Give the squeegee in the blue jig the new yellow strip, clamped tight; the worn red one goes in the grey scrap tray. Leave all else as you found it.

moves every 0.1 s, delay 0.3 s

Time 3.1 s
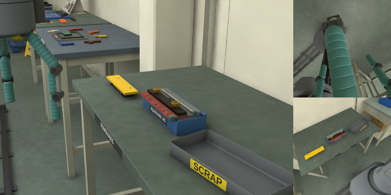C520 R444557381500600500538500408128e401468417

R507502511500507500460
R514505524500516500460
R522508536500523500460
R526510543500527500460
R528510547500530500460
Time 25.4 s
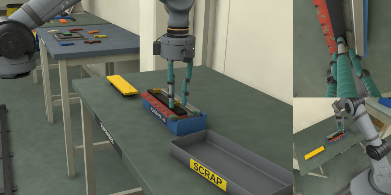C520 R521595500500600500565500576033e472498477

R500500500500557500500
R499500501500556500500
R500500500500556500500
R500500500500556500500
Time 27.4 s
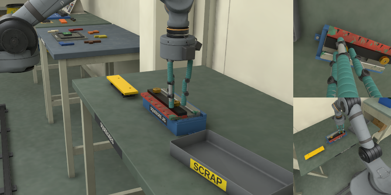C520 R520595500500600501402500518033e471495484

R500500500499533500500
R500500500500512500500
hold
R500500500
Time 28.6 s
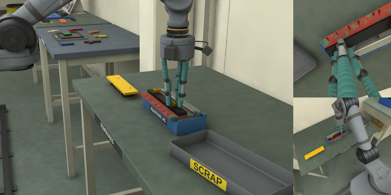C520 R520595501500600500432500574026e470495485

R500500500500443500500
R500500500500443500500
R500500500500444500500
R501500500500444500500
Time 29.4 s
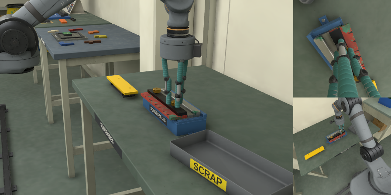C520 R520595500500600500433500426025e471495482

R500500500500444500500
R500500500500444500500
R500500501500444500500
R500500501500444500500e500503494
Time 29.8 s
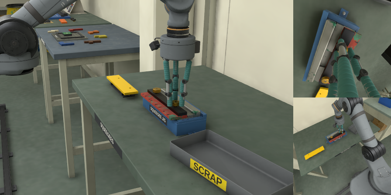C520 R520595500500600500510500401025e471495480

R500500500500444500500
R500500500500444500500
R500500500500444500500
R500500500500443500500
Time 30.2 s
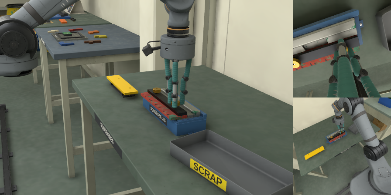C520 R520595500500600500580500441025e472496479

R500500500500443500500
R500500500500444500500
R500500500500444500500
R500500500500444500500
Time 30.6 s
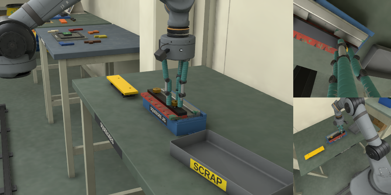C520 R520595500500600500598500520025e472497478

R500500500500447500500
R500500500500466500500
hold
hold
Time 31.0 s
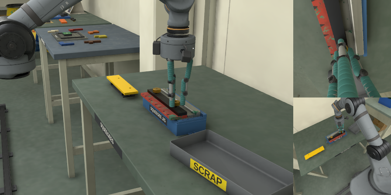C520 R520595501500600500560500580025e472498477

hold
R500500499500508500510
R500500499500518500508
R500500499500534500500
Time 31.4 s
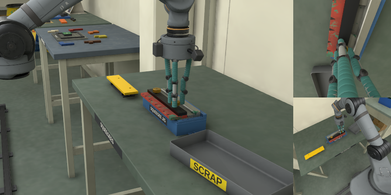C520 R520595501500600500524500597025e472498477

R500500500500548500500
R500500500500555500500
R500500500500557500500
R500500500500557500500
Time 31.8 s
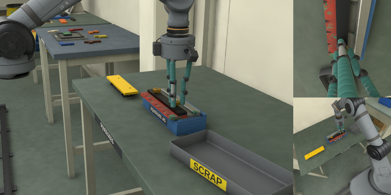C520 R520595501500600500549500587025e472498477

R499500500500556500500
R500500500500556500500
R500500500500556500500
R500500500500556500500e500500500
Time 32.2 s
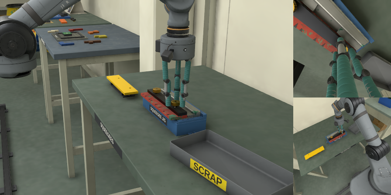C520 R520595500500600500597500523033e472497478

R500500500500556500500
R500500500500556500500
R500500501500556499500
R500500501500556499500
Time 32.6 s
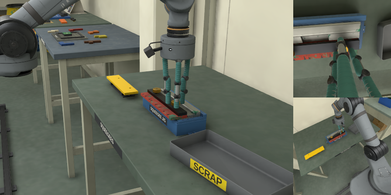C520 R520595500500600500582500443033e472496479

R500500500500557500500
R500500500500557500500
R500500500500556500500
R500500500500556500500
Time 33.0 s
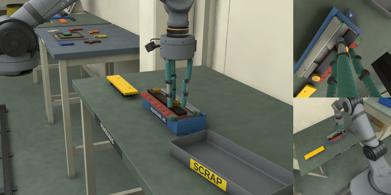C520 R520595501500600500524500403033e471496480

R500499500500556500500
R500500500500556499500
R500500500500556499500
R499500500500556500500
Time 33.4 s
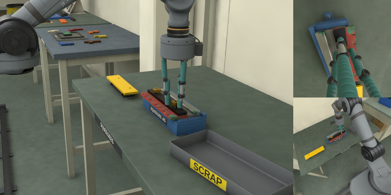C520 R520595500499600500435500424033e471495482

R500500500500556500500
R500500500500556500500
R500500500500556500500
R500500500500557500500
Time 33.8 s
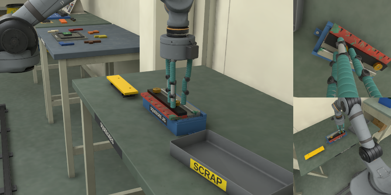C520 R520595500500600500400500497033e471495483

R500500500499553500500
R500500500499533500500e500500500
R500500500500512500500
hold
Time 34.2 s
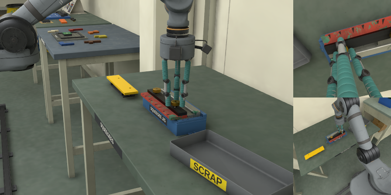C520 R520595500500600501431500572033e470495485

hold
hold
hold
R500500500500492500483
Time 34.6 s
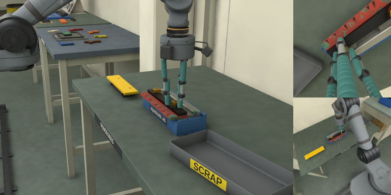C520 R520595500500600500455500589033e470495485

R500500500500482500500
R500500500500466500500
R500500500500452500500
R500500499500445500500
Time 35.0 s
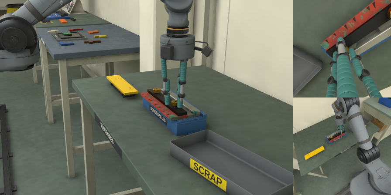C520 R520595500500600500454500589033e470495485

R500500499500443500500
R500500499500443500500
R500500500500444500500
R500500500500444500500
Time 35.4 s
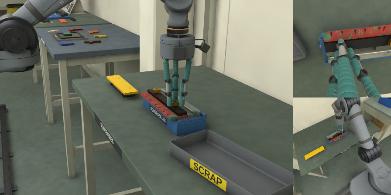C520 R520595501500600500409500541026e471495484

R500500500500444500500
R501499500500444500500
R501499500500443500500
R501499500500443500500
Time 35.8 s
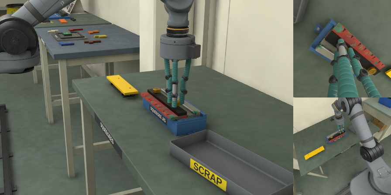C520 R520595501500600500405500470025e471495482

R501499500500444500500
R501499500500444500500
R501499500500444500500
R501499500500443499500
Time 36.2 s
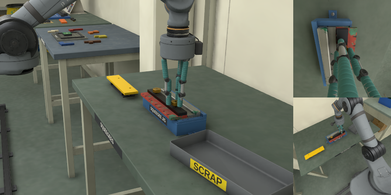C520 R520595500500600500469500405025e471495480

R500499500500443499500
R500499500500444500500
R500499500500444500500
R500499500500444500500
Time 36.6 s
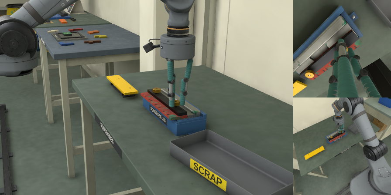C520 R520594500500600500550500413025e471496479

R500499501500444500500
R500499501500443500500
R500499500500444500500
R500499500500444500500
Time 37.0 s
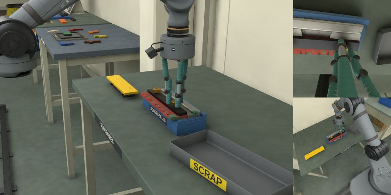C520 R520594500500600500598500478025e472497478

R500500500500444500500
R500500500500443500500
R500499500500447500500
R500498500500467500500
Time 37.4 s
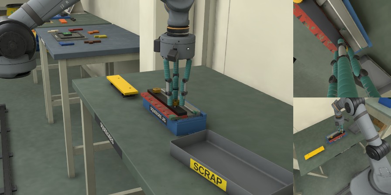C520 R520594500500600500582500558025e472497477

R500497500500488500500
hold
hold
hold
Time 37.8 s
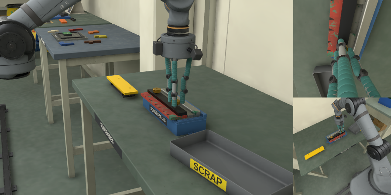C520 R520594501500600500525500597025e472498477

R500494500
R498489499500503500500
R492489496500518500500
R484494493500534500500
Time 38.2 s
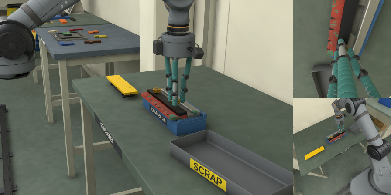C520 R521593501500600500523500597025e472497477

R476498490500546500500e484484488
R470502488500551500500
R469506487500553501500
R471508488500554501500
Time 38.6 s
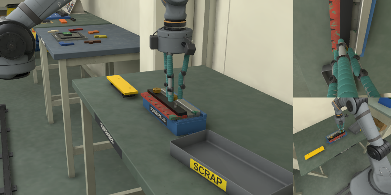C520 R517590499500600500548500588025e468493475

R475513490500554501500
R480517492500554501500
R485522494500554501500
R490526496500554501500
